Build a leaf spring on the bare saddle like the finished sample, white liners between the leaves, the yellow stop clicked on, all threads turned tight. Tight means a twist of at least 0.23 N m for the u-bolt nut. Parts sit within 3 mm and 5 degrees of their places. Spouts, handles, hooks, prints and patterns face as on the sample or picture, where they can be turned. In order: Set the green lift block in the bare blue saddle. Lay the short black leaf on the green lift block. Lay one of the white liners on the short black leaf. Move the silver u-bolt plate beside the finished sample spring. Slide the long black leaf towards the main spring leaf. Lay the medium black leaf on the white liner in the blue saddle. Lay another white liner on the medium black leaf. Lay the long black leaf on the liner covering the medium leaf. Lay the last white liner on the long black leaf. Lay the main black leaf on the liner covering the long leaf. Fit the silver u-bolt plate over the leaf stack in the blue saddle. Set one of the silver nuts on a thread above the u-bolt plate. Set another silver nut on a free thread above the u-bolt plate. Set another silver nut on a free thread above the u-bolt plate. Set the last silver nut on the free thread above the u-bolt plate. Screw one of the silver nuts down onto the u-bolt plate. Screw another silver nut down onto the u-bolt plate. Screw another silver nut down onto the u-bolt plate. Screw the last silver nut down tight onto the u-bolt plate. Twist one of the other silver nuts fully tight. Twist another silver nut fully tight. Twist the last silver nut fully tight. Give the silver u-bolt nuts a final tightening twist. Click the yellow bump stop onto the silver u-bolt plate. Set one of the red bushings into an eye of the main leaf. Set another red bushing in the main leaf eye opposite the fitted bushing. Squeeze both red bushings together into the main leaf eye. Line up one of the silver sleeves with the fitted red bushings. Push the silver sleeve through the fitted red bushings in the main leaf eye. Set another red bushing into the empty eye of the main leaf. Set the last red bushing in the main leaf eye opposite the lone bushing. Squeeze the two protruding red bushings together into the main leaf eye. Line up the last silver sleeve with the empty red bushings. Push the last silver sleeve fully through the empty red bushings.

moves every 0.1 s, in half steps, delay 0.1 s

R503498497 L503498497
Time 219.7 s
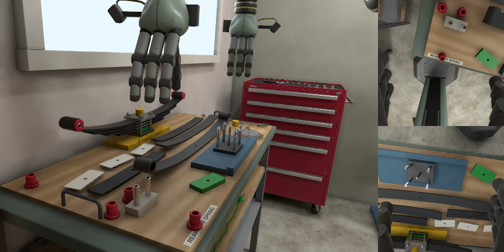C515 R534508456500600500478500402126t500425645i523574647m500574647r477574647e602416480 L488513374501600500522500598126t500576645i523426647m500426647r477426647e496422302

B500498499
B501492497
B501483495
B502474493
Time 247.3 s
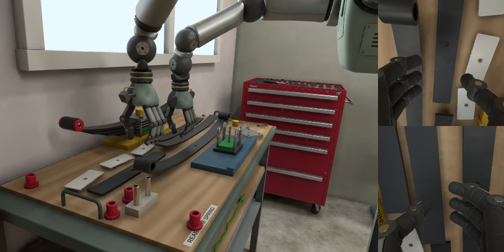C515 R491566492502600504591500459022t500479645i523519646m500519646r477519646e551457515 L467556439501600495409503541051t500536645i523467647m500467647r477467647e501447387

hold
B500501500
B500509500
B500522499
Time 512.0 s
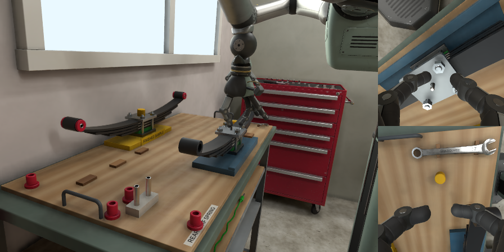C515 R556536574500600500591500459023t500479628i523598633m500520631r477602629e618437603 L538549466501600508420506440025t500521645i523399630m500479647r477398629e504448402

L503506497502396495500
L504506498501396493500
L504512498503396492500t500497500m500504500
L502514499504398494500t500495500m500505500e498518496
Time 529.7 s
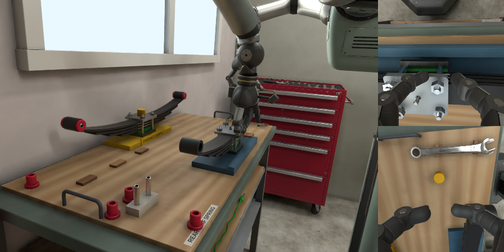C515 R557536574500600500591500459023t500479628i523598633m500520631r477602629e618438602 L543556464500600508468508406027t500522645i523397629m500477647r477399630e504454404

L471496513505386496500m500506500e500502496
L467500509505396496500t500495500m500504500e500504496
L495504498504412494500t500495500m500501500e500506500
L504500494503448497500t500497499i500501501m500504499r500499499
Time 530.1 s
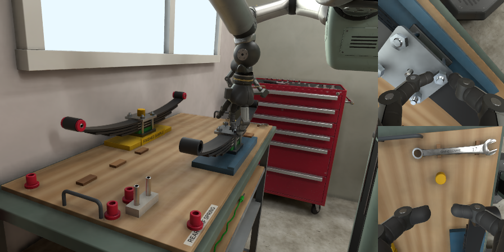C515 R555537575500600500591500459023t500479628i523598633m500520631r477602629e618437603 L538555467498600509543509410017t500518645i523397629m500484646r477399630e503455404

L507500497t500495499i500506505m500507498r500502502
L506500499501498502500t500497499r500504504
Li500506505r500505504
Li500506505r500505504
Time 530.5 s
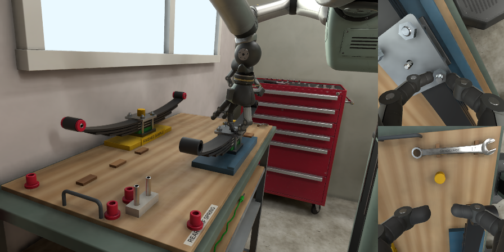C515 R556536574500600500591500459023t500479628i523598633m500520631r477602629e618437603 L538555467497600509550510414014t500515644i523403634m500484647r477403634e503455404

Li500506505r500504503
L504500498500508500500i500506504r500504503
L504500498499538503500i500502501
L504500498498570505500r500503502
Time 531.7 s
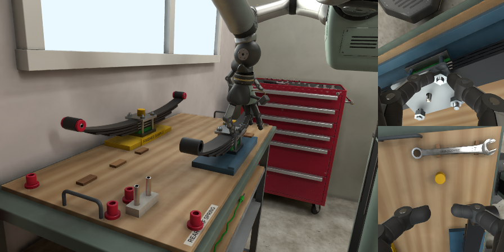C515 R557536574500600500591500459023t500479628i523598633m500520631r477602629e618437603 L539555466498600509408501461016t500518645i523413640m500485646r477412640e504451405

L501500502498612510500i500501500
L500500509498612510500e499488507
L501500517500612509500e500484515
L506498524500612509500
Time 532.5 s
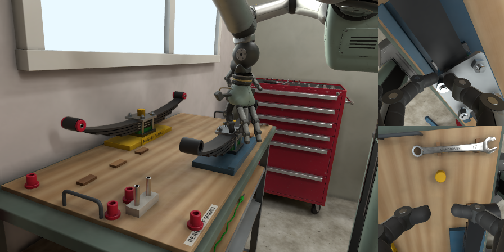C515 R556536575500600500591500459023t500479628i523598633m500520631r477602629e619437603 L536555466497600508469491595012t500514644i523414640m500485646r477413641e504446408

L517500503499612507500m500507498e501490508
L512500497499610507500
L506502495497610508500
L502502495495610509500
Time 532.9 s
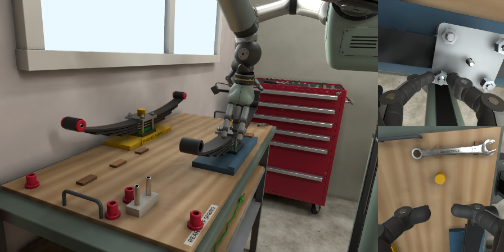C515 R557536575500600500591500459023t500479628i523598633m500520631r477602629e619437603 L538555467497600509550494587015t500517645i523414640m500484647r477413641e504444409

L502502495495612509500e502490504
L500502496498610510500t500495499m500507498
L501504497498610510500t500498500m500504499
L499502503498610510500t500501500m500502499e501490508
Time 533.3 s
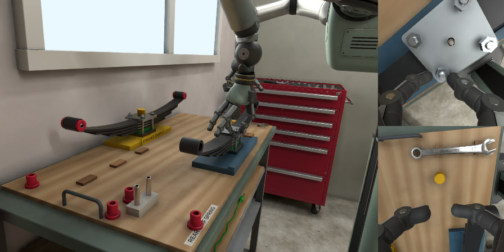C515 R557536574500600500591500459023t500479628i523598633m500520631r477602629e618437603 L539555465498600509597500523018t500516645i523414640m500480648r477413641e505442409

L499502507498602510500
L501498513500586509500t500502500m500502499
L506496517502554504500t500502500
Lt500504500m500498500
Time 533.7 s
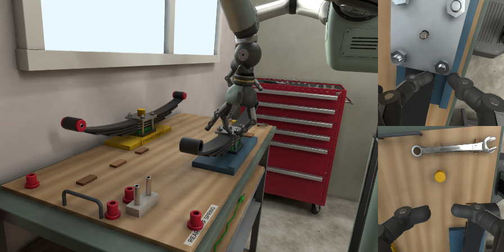C515 R556536573500600500591500459023t500479628i523598633m500520631r477602629e618437602 L537556463497600507593506464019t500518645i523414640m500481647r477413641e505441410

Lt500505500m500496500
Lt500504500m500495500
L511496524506504499500t500502500m500495500
Lm500495501
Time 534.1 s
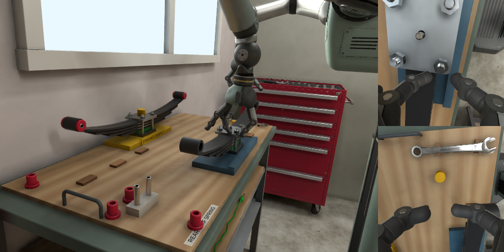C515 R556536574500600500591500459023t500479628i523598633m500520631r477602629e618437603 L537556463497600507593506463024t500522645i523414640m500480646r477413641e505441411

Lm500494501
hold
Lm500494501
hold
Lm500493502
hold
Lm500493502
Lm500493502
Lm500492502
hold
hold
L507494525
Lm500491503
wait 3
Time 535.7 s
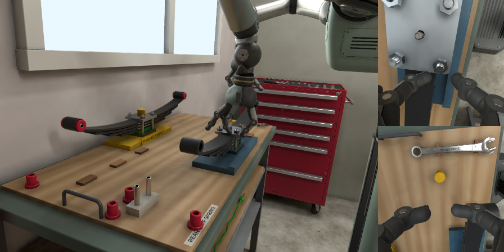C515 R556536574500600500591500459023t500479628i523598633m500520631r477602629e618437603 L538556463497600507593505463025t500522645i523414640m500479647r477413641e505441411

Lm500490503
Lm500490502
Lm500489502
hold
hold
Lm500488502
hold
hold
hold
hold
hold
Lm500488503
hold
Lm500487503
Lm500487502
hold
hold
Lm500487502
hold
hold
hold
hold
Lm500486503
hold
hold
hold
hold
Lm500487502
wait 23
Lm500488502
hold
hold
hold
hold
hold
hold
hold
hold
hold
hold
hold
Lm500489502
hold
hold
hold
hold
hold
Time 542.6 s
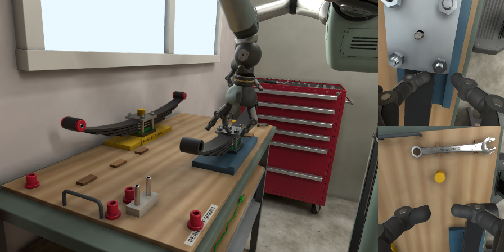C515 R556536574500600500591500459023t500479628i523598633m500520631r477602629e618437603 L538556464497600507593505463027t500522645i523414640m500478647r477413641e505441411

hold
hold
hold
hold
hold
hold
Lm500490502
hold
hold
hold
hold
hold
hold
hold
hold
hold
hold
hold
hold
Lm500491502
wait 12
Lm500492502
hold
hold
hold
hold
hold
hold
hold
hold
L505494515
L504494509
L502492504
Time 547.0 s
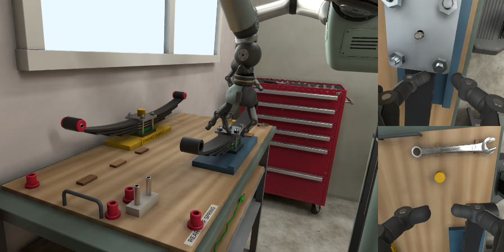C515 R556536574500600500591500459023t500479628i523598633m500520631r477602629e618437603 L538556464497600508593506463028t500522645i523414640m500477648r477413641e505441409

L501488497m500493501e503488483
L502480495m500496501
L502472495i500498499m500501500r500498499
L500476496i500492495m500507498r500491494
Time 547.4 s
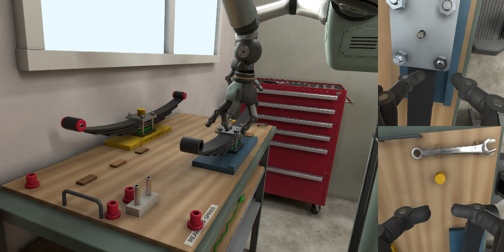C515 R557536575500600500591500459023t500479628i523598633m500520631r477602629e619437603 L538552463497600509592506462033t500522645i523414640m500471649r477413641e506437406

L501484497i500490494m500508498r500489492
L502492499i500491494m500506498r500490493
L502496499i500492494r500492493
Lt500499499i500493495
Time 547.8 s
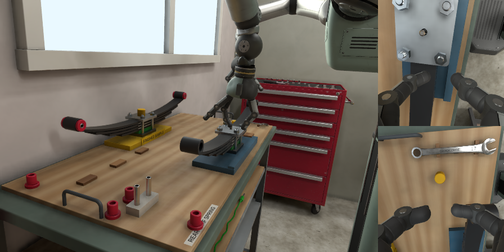C515 R556536574500600500591500459023t500479628i523598633m500520631r477602629e618437603 L538550463497600509592506462026t500522645i523403633m500479647r477401633e506436406

Lm500501500r500496497
L501496497500498500500i500497498
L500482500497484499500
L500470500497466497500
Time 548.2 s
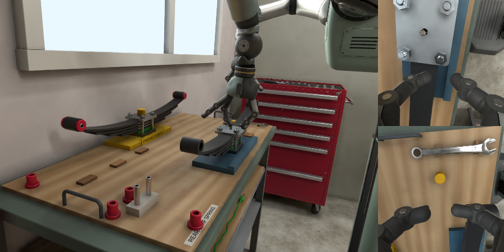C515 R556536574500600500591500459023t500479628i523598633m500520631r477602629e618437603 L537548463497600508594505467024t500521645i523397629m500480647r477397629e507434406

L499478503499448498500
L499492503500432500500
L497500503499424503500i500499499e499494531
L498502505501424502500
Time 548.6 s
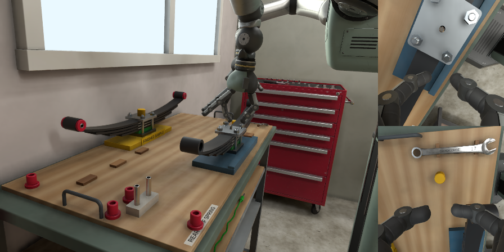C515 R556536574500600500591500459023t500479628i523598633m500520631r477602629e618437603 L537545464494600505599505513024t500521645i523398630m500480647r477397629e507432409

L498500505501424502500
L497500503498424501500
L499500503499424498500
L499500503500424500500e500500520
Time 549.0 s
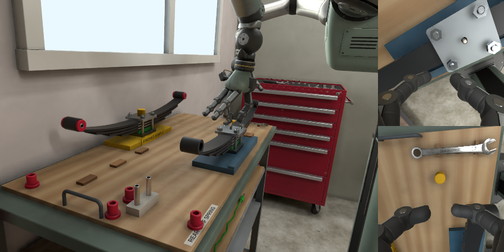C515 R556536574500600500591500459023t500479628i523598633m500520631r477602629e618437603 L536546465493600500575505566024t500521645i523399630m500480647r477397629e507433415

L496500502500424500500
L495500504500424500500
L497502503499424498500
L497502503497424499500
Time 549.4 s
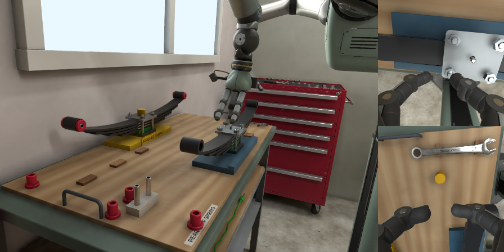C515 R556536574500600500591500459023t500479628i523598633m500520631r477602629e618437603 L535546466494600496527506596024t500521645i523399630m500480647r477397629e506434417

L496500502498424501500e497508508
L496500502500424500500
L497500503500424500500
L496500502500424500500e498508496
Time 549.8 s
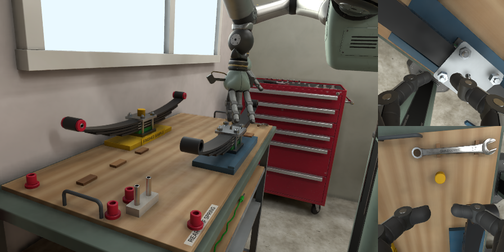C515 R556536574500600500591500459023t500479628i523598633m500520631r477602629e618437603 L534546467498600492469507595024t500521645i523399630m500480647r477397629e506437418

L496500502500424500500
L496500502500424500500
L496500502502426499500
L496502502502424499500
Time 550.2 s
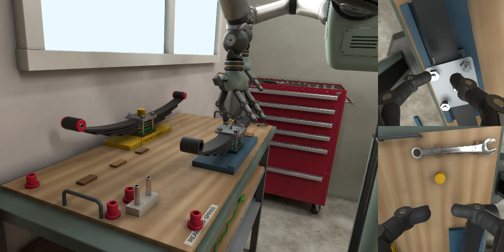C515 R556536574500600500591500459023t500479628i523598633m500520631r477602629e618437603 L533547468504600492422508563024t500521645i523399630m500480647r477397629e505439415

L498502501502424499500e498512481
L496500502503424501500
L496500502503424501500
L498500501503424501500
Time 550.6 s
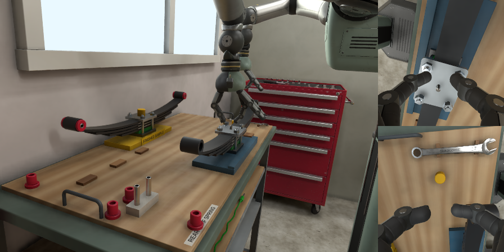C515 R556536574500600500591500459023t500479628i523598633m500520631r477602629e618437603 L532547469507600497401507509024t500521645i523399630m500480647r477397629e504442410

L498500501503424501500
L496500502502424499500e500510480
L496500502502426499500
L499500503503426501500
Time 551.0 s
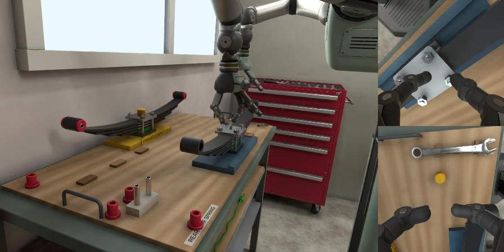C515 R556536574500600500591500459023t500479628i523598633m500520631r477602629e618437603 L531547470507600502412508453024t500521645i523399630m500480647r477397629e504445405

L499500503503424501500
L498500501503422501500e500510489
L498500501503424501500
L499502503502424499500
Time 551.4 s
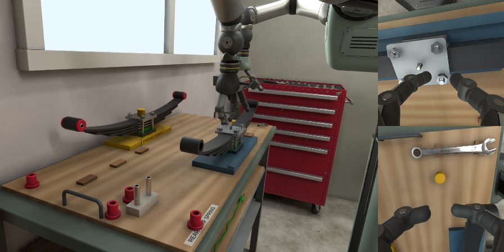C515 R556536574500600500591500459023t500479628i523598633m500520631r477602629e618437603 L530547471504600507452508412024t500521645i523399630m500480647r477397629e504448403

L499502503502424499500
L497500503503426501500e500504504
L499498503503434501500
L499498503503444501500
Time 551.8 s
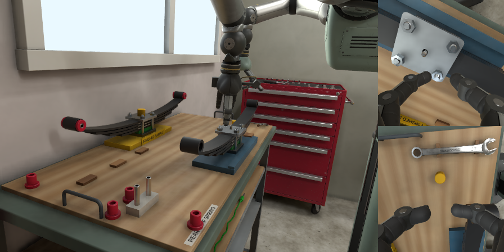C515 R556536574500600500591500459023t500479628i523598633m500520631r477602629e618437603 L529548472499600509505509401024t500521645i523399630m500480647r477397629e504449403

L502500499500460500500
L502500499500476500500
L500498500500488500500
hold
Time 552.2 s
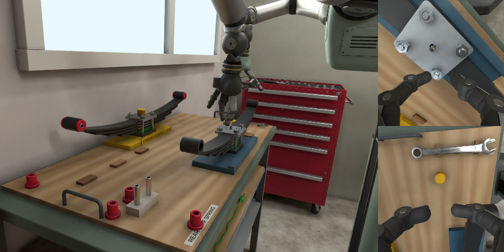C515 R556536574500600500591500459023t500479628i523598633m500520631r477602629e618437603 L529548473498600509527509404024t500521645i523399630m500480647r477397629e504450404

hold
hold
B496500499
B485501498
L505498496 B475501498
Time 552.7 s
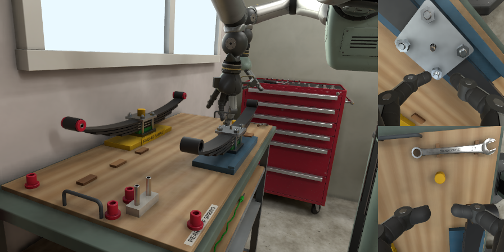C515 R557536574500600500591500459023t500479628i523598633m500520631r477602629e621437601 L530548473498600509527509404024t500521645i523399630m500480647r477397629e506450403

B472501498
B482501498
hold
hold
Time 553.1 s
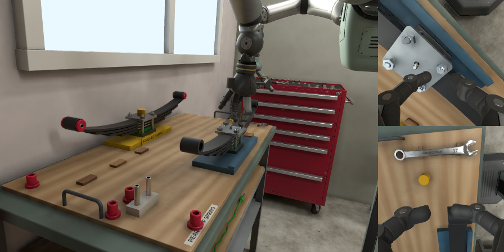C515 R569535569499600501591501458023t500479628i523598633m500520631r477602629e629437598 L541547467497600509526510404024t500521645i523399630m500480647r477397629e513450400

hold
hold
hold
hold
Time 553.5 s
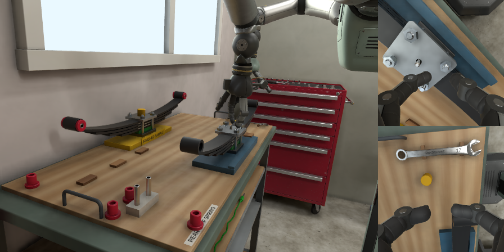C515 R565537571501600500591499458023t500479628i523598633m500520631r477602629e628437598 L537548469498600509526509404024t500521645i523399630m500480647r477397629e512450400

hold
hold
hold
hold
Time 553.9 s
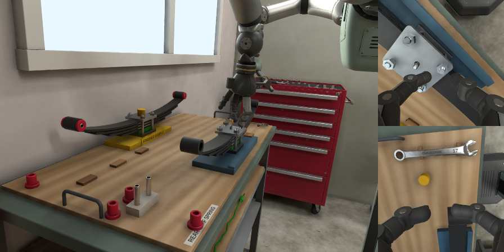C515 R567536570500600500591500458023t500479628i523598633m500520631r477602629e629437598 L539548468498600509526509404024t500521645i523399630m500480647r477397629e513450400

L500500496
L501498493500498500500
hold
hold
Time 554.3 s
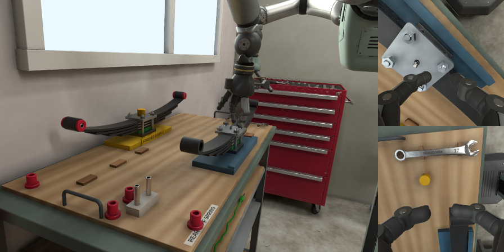C515 R567536570500600500591500458023t500479628i523598633m500520631r477602629e629437598 L538548468498600509527509404024t500521645i523399630m500480647r477397629e513450399

hold
hold
hold
L502510499502482499500
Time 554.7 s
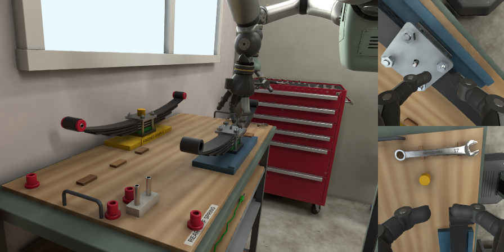C515 R566536570500600500591500458023t500479628i523598633m500520631r477602629e629437598 L538548468498600509527509404024t500521645i523399630m500480647r477397629e513450399

L503520501503468497500
L504526498501474497500
L502524499t500499501m500502500
L502520499t500496501m500506500
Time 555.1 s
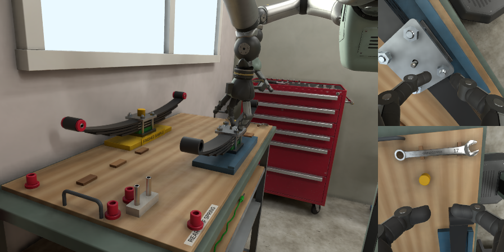C515 R567536570500600500591500458023t500479628i523598633m500520631r477602629e629437598 L538553468498600509543509410024t500521645i523399630m500480647r477397629e512455400

L501512497t500496500
Lt500494500m500506500
Lt500497499i500499499m500503499
L502502499t500495498i500501501m500507497r500503502
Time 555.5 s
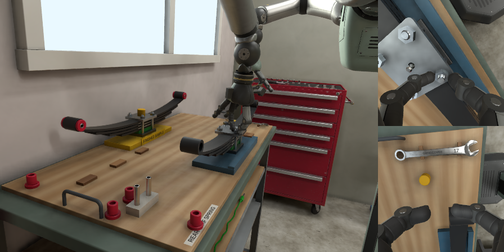C515 R567536570500600500591500458023t500479628i523598633m500520631r477602629e629437598 L538555468498600509543509410015t500518645i523399630m500485647r477397629e512456400

Li500504503r500505505
L502502499501504502500t500495499i500505504m500507498r500506505
L502500499500534504500i500505504r500506505
L502500499498566505500i500506504r500506505e500490504
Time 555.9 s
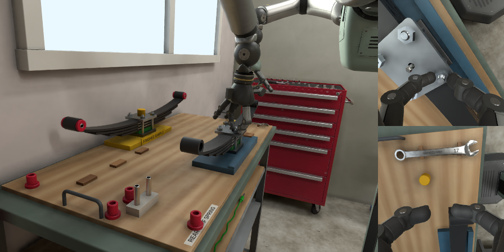C515 R567536570500600500591500458023t500479628i523598633m500520631r477602629e629437598 L538555468498600509542509410013t500517644i523403634m500486646r477402633e512456400

L501502497497590508500t500496499i500505504r500506504
L499500498497602508500
L502500499497606508500i500503502r500501501e500488504
L501500497498606510500i500499499r500503502
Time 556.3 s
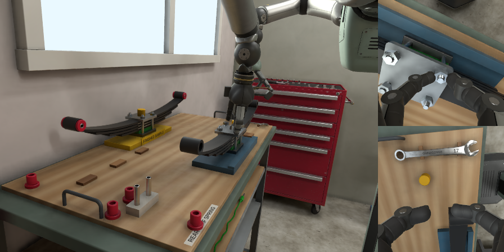C515 R567536570500600500591500458023t500479628i523598633m500520631r477602629e629437598 L538555469498600509471508405013t500516645i523408638m500486647r477409638e512453401

L501500497498604510500e500482504
L501502497496606511500i500501500r500500499
L501502497496606511500r500500499
L501502497498604510500i500504502r500501501
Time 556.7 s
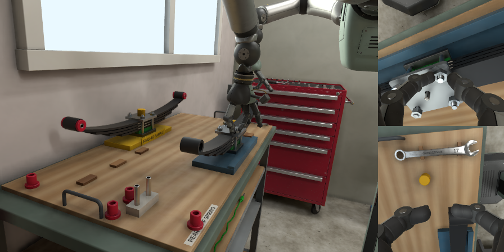C515 R567536570500600500591500458023t500479628i523598633m500520631r477602629e628437598 L539555468498600509411502454017t500519646i523409638m500485647r477411639e512450403

L499502503498606510500i500504502r500503502e501486506
L499500512500606509500
L500500520500608509500
L503500525500608509500e500484520
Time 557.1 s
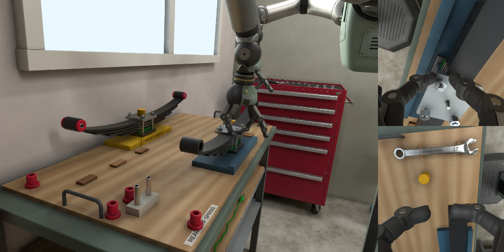C515 R566536569500600501591500458023t500479628i523598633m500520631r477602629e628437598 L538555464497600507405495530014t500519645i523413640m500487646r477413641e513447402

L513498529502610508500e501482522
L523496531501610506500t500497499m500502499e500486520
L532494531502612504500t500499500m500502499e502490519
L518496516499608507500
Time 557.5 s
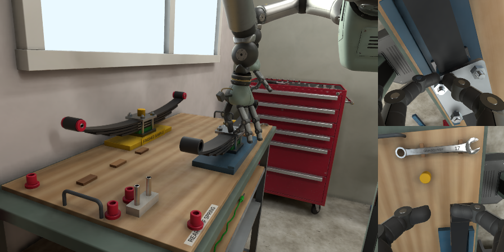C515 R566536570500600500591500458023t500479628i523598633m500520631r477602629e629437598 L536555467496600508456491590007t500512643i523413640m500487646r477414641e513442406

L516498506498606505500m500509497
L512500501498608505500t500498500
L506502499497606508500e498508496
R501498497 L505502497497606508500
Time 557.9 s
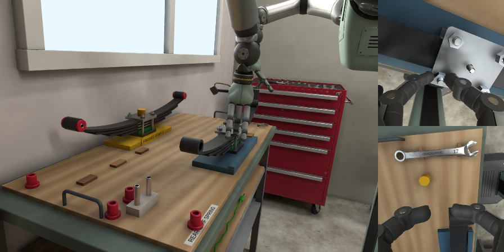C515 R567536570500600500591500458023t500479628i523598633m500520631r477602629e629437598 L538555469497600509535493593013t500514644i523413640m500484647r477414641e513441407

L505502497497604508500m500509497
L503502497498604510500t500496499m500508498
L499502498498606510500t500498500m500504499
L497502503498604510500t500499500m500503499
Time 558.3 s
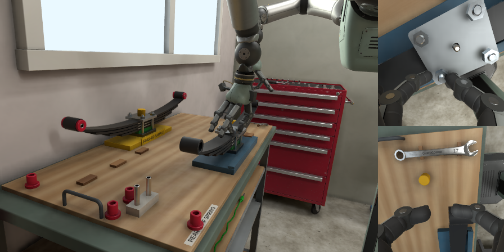C515 R567536570500600500591500458023t500479628i523598633m500520631r477602629e629437598 L539555468497600509591499541018t500516645i523413640m500480649r477414641e514440407

L497502508500596509500t500500499m500503499e503484512
L499500512499584507500t500500499m500504498
L503498516502550504500t500500499
L506496522t500503500m500501499
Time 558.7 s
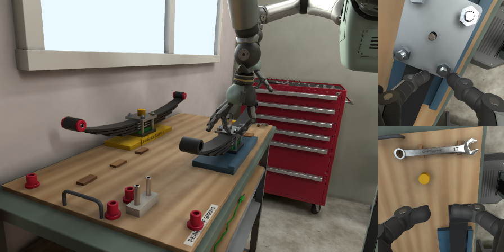C515 R566536569500600500591500458023t500479628i523598633m500520631r477602629e628437598 L538555465497600507597504477021t500516645i523413640m500478648r477414641e514437408

L508494523504506500500t500505500m500499499
Lt500505500
Lt500505500
Lt500502500m500499499
